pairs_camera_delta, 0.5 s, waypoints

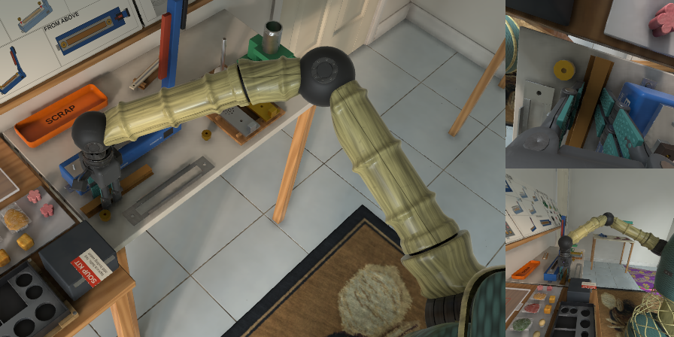R -349 60 1341, -10 58 81, -71 -61 35, 30. Base. Camera 1172, 10 -58 -81

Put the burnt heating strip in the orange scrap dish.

position x=+6 y=-105 z=-37 grip=-5 | base forward=+0 left=+0 turn_left=+0.0
